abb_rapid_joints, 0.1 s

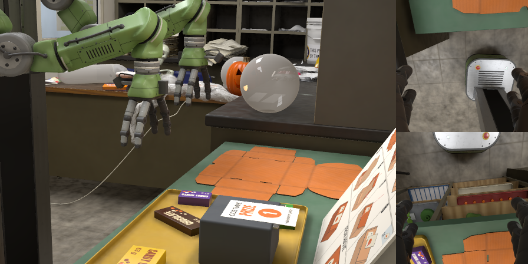R joints -27 -23 50 81 127 139 64, 380 -41 102, 1 0 -100, 0 100 0, 126, tips 18 -74 147, 18 74 147, -18 74 147, -18 -74 147. L joints 15 -38 65 87 62 -151 138, 361 273 151, 1 0 -100, 0 -100 0, 126, tips 18 74 147, 18 -74 147, -18 -74 147, -18 74 147. Torso joints 770. Base. Camera 942 -1058 369, -38 90 -22, 92 39 3
T_ROB_R: MoveAbsJ [-27.3,-23.0,50.1,81.3,126.7,139.1,64.0], vmax, fine, tool0;
T_ROB_R: g_MoveTo 126.1;
T_ROB_R: Set_thumb [18.4,-73.8,146.7];
T_ROB_R: Set_index [18.4,73.6,146.7];
T_ROB_R: Set_middle [-18.4,73.6,146.7];
T_ROB_R: Set_ring [-18.4,-73.6,146.7];
T_ROB_L: MoveAbsJ [14.7,-38.0,64.5,87.3,62.3,-150.7,137.6], vmax, fine, tool0;
T_ROB_L: g_MoveTo 126.1;
T_ROB_L: Set_thumb [18.4,74.0,146.6];
T_ROB_L: Set_index [18.4,-74.1,146.5];
T_ROB_L: Set_middle [-18.4,-74.1,146.5];
T_ROB_L: Set_ring [-18.4,74.1,146.5];
Set_torso [769.6];
Set_base [0.0,0.0,0.0];

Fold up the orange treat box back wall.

T_ROB_R: MoveAbsJ [-27.3,-22.9,50.2,81.2,126.6,139.2,63.9], vmax, fine, tool0;
T_ROB_L: MoveAbsJ [14.8,-37.9,64.6,87.1,62.4,-150.7,137.6], vmax, fine, tool0;
Set_base [37.4,5.9,2.0];
